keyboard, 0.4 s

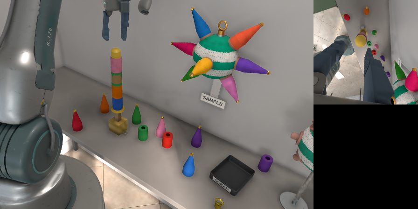R -113 322 911, 1 100 0, 91 -1 41, 54. Base. Camera 799, 4 57 82, 100 -7 0

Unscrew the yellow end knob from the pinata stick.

> a1 f15 w5 e7
